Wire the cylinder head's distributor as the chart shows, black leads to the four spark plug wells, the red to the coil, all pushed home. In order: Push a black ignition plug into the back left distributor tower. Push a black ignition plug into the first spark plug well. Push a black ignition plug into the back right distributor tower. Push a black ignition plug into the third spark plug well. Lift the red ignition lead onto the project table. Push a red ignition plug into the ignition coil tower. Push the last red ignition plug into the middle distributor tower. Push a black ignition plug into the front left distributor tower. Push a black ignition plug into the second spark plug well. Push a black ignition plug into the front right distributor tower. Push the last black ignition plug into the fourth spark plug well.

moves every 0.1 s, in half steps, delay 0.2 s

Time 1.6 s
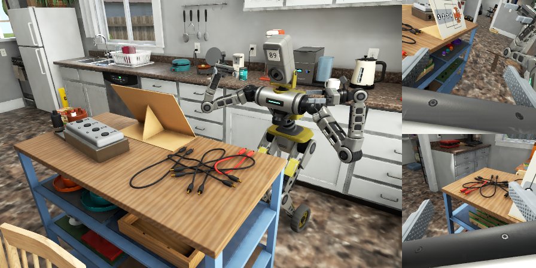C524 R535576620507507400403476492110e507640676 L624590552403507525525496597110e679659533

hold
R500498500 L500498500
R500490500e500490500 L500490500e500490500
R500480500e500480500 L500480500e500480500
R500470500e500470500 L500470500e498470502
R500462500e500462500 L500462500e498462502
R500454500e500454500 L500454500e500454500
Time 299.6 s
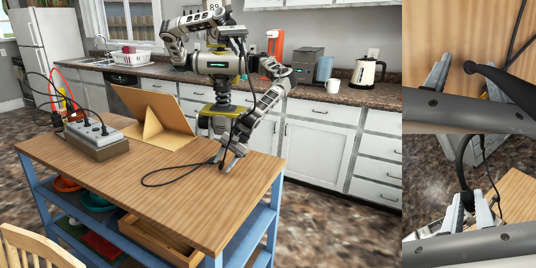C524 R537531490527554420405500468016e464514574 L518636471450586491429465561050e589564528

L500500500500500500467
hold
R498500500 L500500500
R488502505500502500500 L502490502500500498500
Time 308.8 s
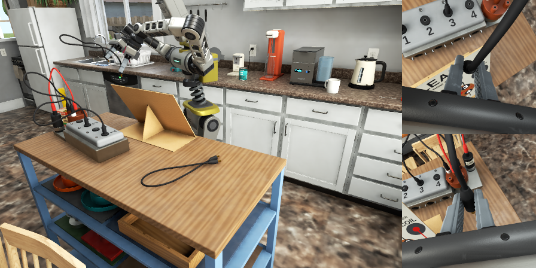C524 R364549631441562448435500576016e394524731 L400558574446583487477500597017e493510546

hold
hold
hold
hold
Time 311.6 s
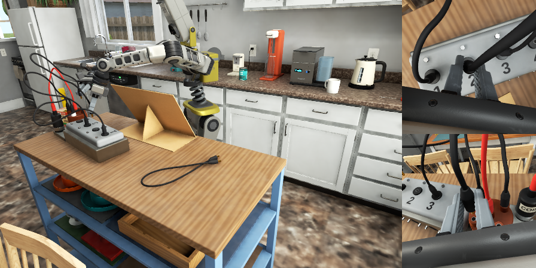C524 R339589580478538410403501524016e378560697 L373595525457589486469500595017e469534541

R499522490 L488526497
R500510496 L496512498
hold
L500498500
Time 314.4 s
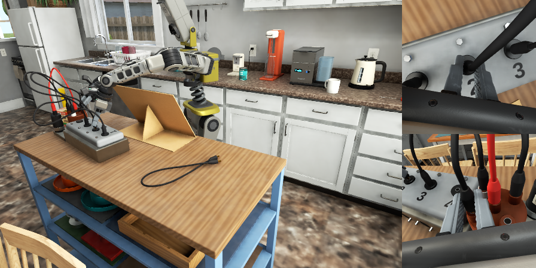C524 R340603576481535408402500520016e380575692 L374611528456589486469500595017e467542539

R498544502508498495500 L506534495501500492500
R498548502510498495500 L506538495
R498544502 L506538495
R498544502510500495500 L506534495501500492500
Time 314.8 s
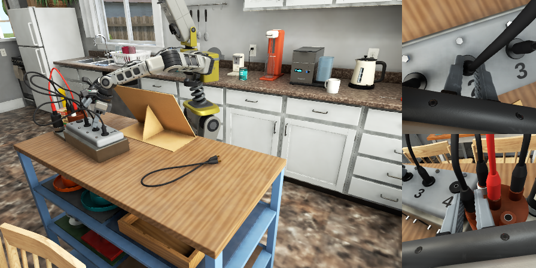C524 R340605576482536409402501520017e381577690 L374612528458590487469500595017e466543539

R498542502 L506532495
R498528502508500497500 L504522496501500494500
R500514500506500499500 L504510498500500498500
R500502500504500500500 L502502498
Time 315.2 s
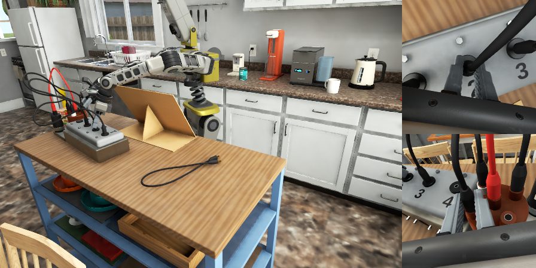C524 R340605576481536408402501520016e381577690 L374613528458590486469500595017e466544540

R500494500500500500500 L500498500500500500500
R500492500 L500496500
hold
hold
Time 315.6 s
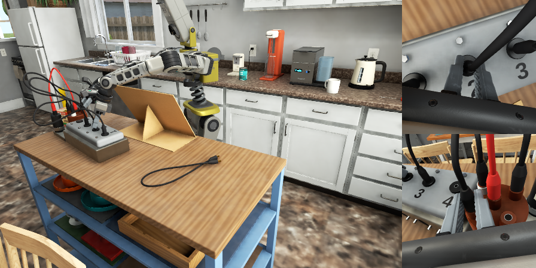C524 R340605576481536409402501520016e381576691 L374613528458590486469500595017e467543539

hold
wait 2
R502496500498500502510 L500498500500500500510
R502498500498498500508 L500498500500500500508
R503494508 L506492501
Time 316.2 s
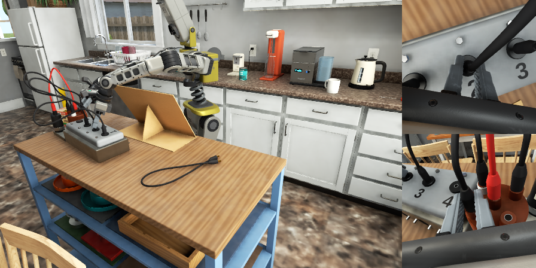C524 R340605576482537409402501520016e381576691 L374613528458590487469500595017e467543539

R506488518 L512482503
R509478537500502500500 L521460506
R512470545502502500500 L527444510
R510448545502504500500 L535428511
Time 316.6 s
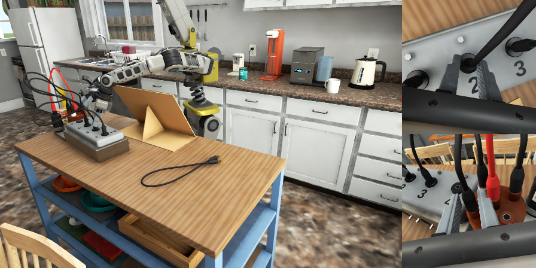C524 R341602578482536408402501519024e380575693 L376609528458590486469500595025e468542539

R512428539504506498500 L541418512
R511414537504508498500e499394538 L543410514
R511408533504510498500e507398534 L545406514
R511404533504510496500 L545404514e546460502
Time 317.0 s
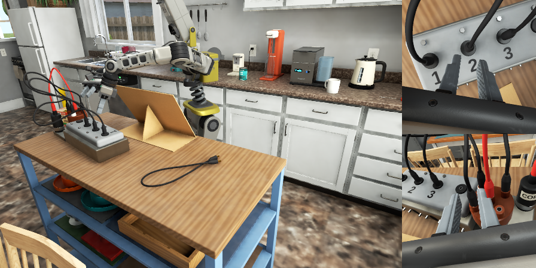C524 R343590588479537410403501523024e378562704 L383593531457589486469500595025e477534537

R513406533506510495500 L544406516e543462506
R513408535506512497500 L541416527500502500500e539468507
R513416537506514497503 L536430541500502502503
R520430544508518495500 L526448566498504504500
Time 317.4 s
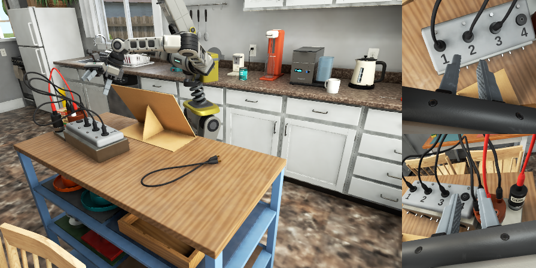C524 R345570595472541413405502531024e380543711 L393573534457589486469500595025e487526537

R527450554509522493504 L518466587499504506500
R534466565511528493500 L513476597497506508500
R538476569511530493500 L511480601497506508500
R540480571513532493500 L511480599499506508500e500468520
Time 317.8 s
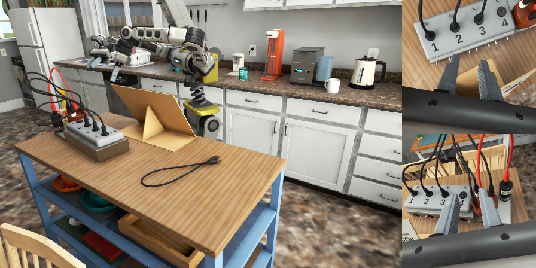C524 R350556606462547421411502545028e385533719 L398563549453587487472500596028e493521539

R541482573513532491500 L510482591499506508503
R540482569513530491500 L508488570499506506500
R538484563511528493500e528470522 L506494546500504504500
R530488548510522495500 L502496522500502502500
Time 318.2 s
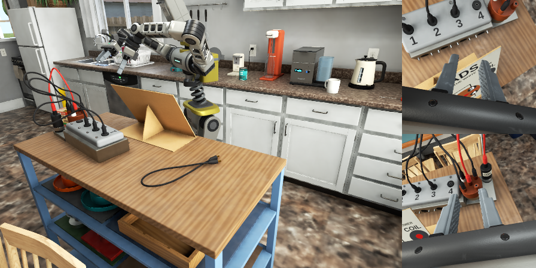C524 R358551622447556436424502565028e391526728 L400559570447584487476500597031e493515543

R521494530508514495500
R509498515
R502500504502502498500
hold
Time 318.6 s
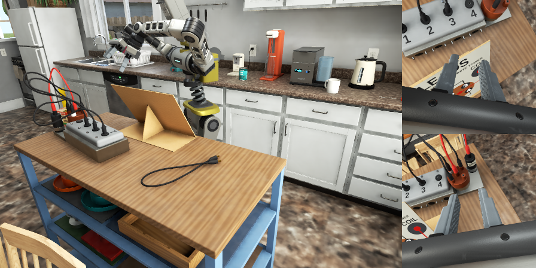C524 R364549631441561447434500575028e396522732 L401558574446583487477500597031e492513544

hold
B499500500
B495500497
B486500492
B476500485
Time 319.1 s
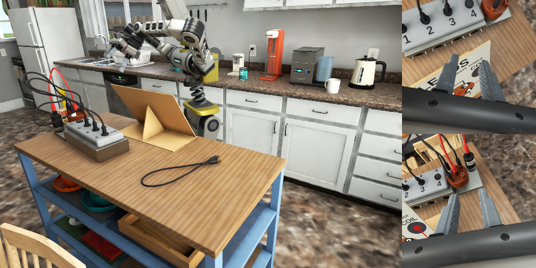C524 R364549631441562448434500575028e396521732 L400558574446583488478500597031e492513544

B467501480
R504498504 L504498504 B459501474
B451501470
B444502466
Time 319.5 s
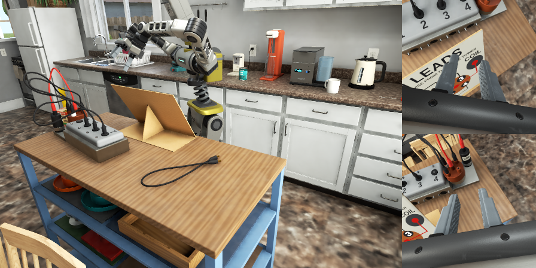C524 R371549640439562450437500578028e407521739 L405558581446583490481500598031e496513548

R502498504 L502498504 B438502462
B434502459
B432503458
B431503457
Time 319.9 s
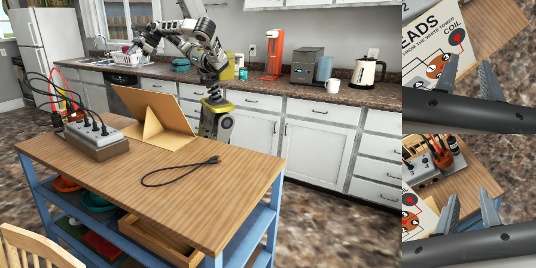C524 R391549662434562456445500583028e437521757 L419558600445583495491500600031e506513558

L500500498 B431503457
B432503458
B435502460
B439502462
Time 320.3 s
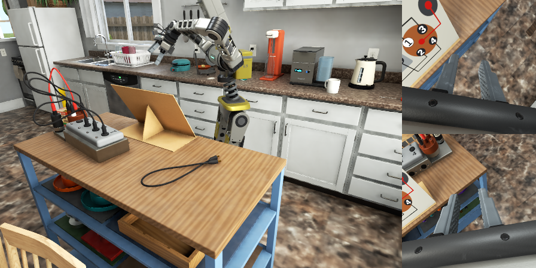C524 R420549686429562465456500590028e477521775 L440558621445583502504500600031e521513568

B445502466
B451502470
B459501474
B467500479
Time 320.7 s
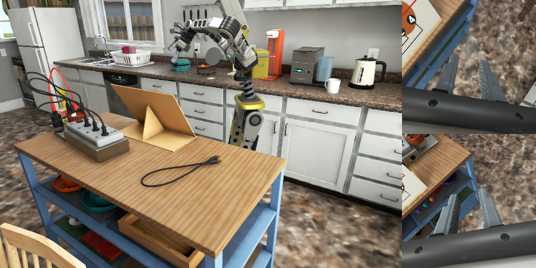C524 R448549704426561473466500594028e515521786 L461558638445583508515500599031e534513576

B476500485
R496502498 L498502498 B486500492
L498502496
B500500504
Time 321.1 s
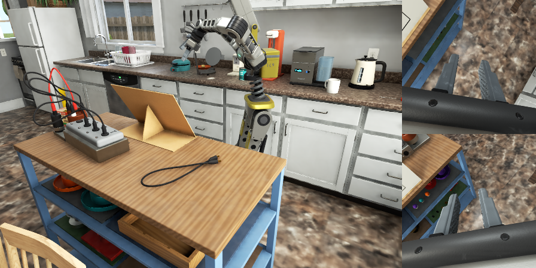C524 R465549713424561478473500596028e537521790 L473558646446583512522500598031e543513580

B501500511
B500500518
R502498498 B499500525
B499500532
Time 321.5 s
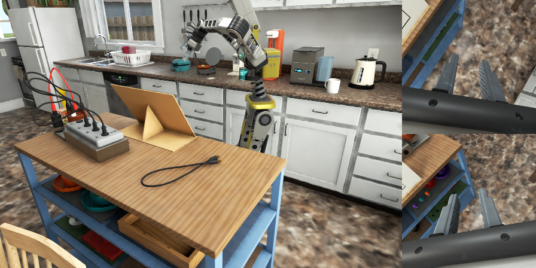C524 R465549712424562478472500596028e537521790 L474558645446583511521500598031e545513579

R500500498 L500500498 B500500538
R500500498 B500500544
B500500550
B500500556
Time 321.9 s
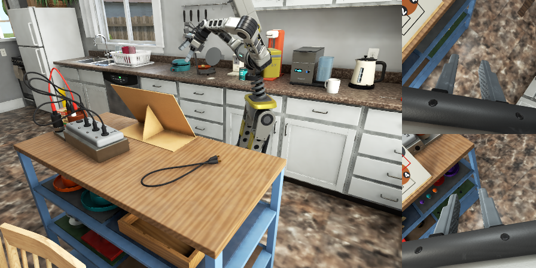C524 R463549700427562471463500593028e527521784 L478558634445583507512500599031e555513575

B500500561
R500500498 B500500565
L502500498 B500500570
B500500574
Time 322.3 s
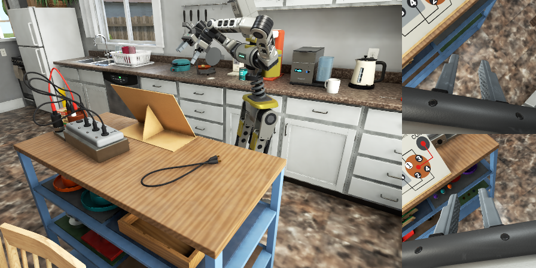C524 R462549679433562459449500586028e511521772 L488558617445583498496500600031e573513571

L502500500500498500500 B500500577
L500500500 B500500579
L500500500500500500500 B500500582
B500500584
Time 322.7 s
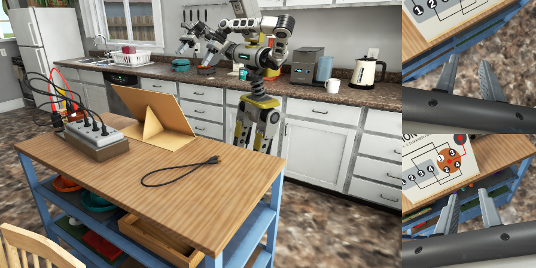C524 R466549651443562446431500573028e494521753 L505558596447583486473500596031e598513570

B500500585
B500500586
B500500586
B500500585
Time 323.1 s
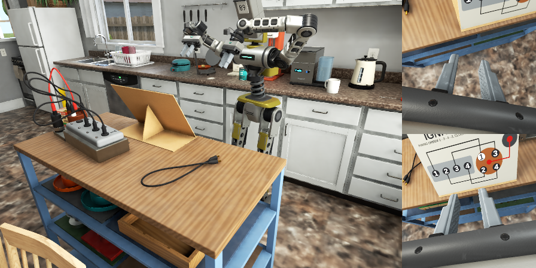C524 R478549622458562433415500553028e479521727 L529558577452583473450500587031e626513575

B500500584
B500500582
B500500580
B500500577
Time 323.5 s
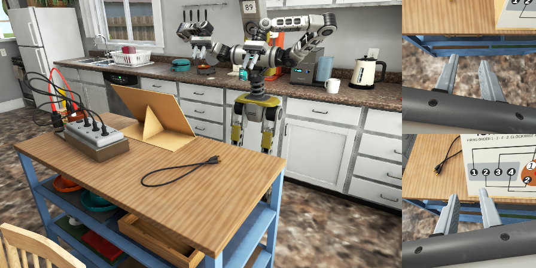C524 R497549595476562425405500530028e472521698 L558558565460583461430500572031e652513588

B500500574
B500500570
B500500566
B500500561
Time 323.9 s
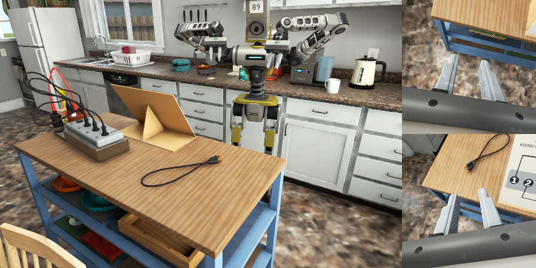C524 R519549576494562421400500507028e472521670 L586558561470583453415500553031e672513605

L498500500 B500500555
B500500550
B500500544
R498500500 B500500538
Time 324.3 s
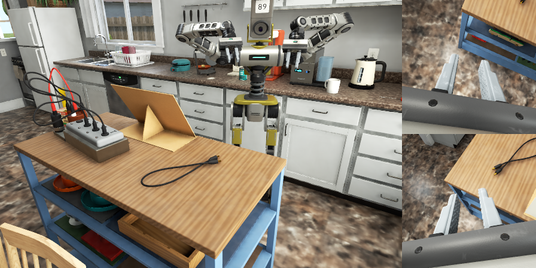C524 R540549565509562422401500489028e476521648 L608558563479583449407500537031e685513621

B500500532
B500500526
L498500500 B500500519
R498500502 B500500511
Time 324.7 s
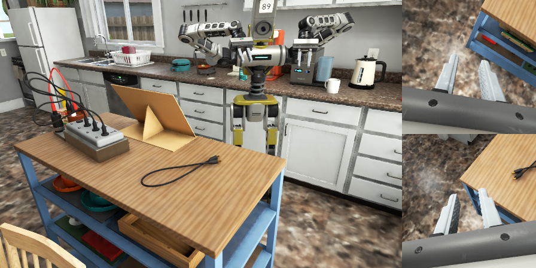C524 R554549560518562423403500477028e481521635 L622558566485583446403500526031e691513633

L498500498
R498500500 B506500496
B516500487
R500502496500500500500 B528500477
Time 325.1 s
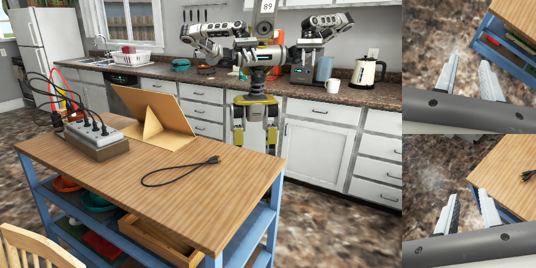C524 R559549559521562424404500473028e482521631 L626558567488583446402500522031e693513636

R497504494 B538499468
L498502496 B547498461
L496500498500502500500 B555498455
B561497450
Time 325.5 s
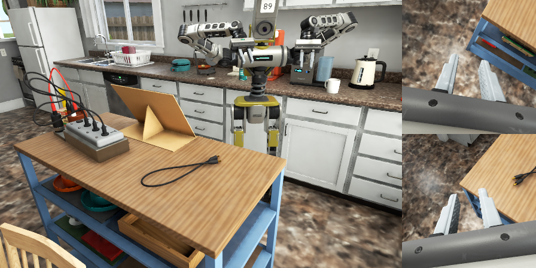C524 R551549551516561423402500479028e479521628 L619558554484583447404500528031e690513619

B565497446
B567497444
R496500500 B567497444
B564496446
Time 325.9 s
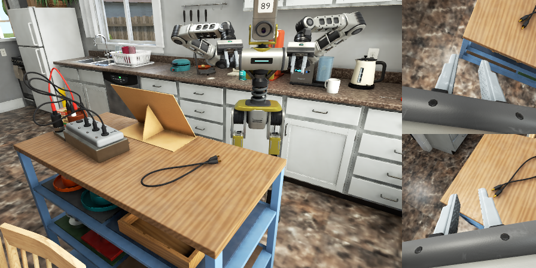C524 R531549532505561421400500494028e471521619 L598558526476583450409500542031e678513580

B560497450
B554497454
R502498502 B547498461
B538499468
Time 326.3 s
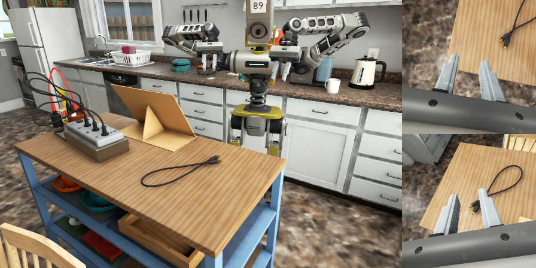C524 R505549516492562422400500510028e460522612 L571558499469583454417500556031e659513539

B528500477
L504498504 B516500486
R504498502 L504498504
hold
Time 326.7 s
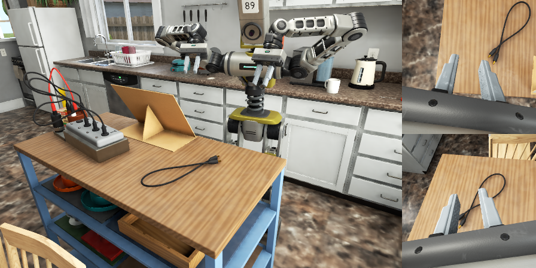C524 R488549508485562423402500520028e453522608 L552558484464583458423500564031e644513516

hold
hold
hold
hold
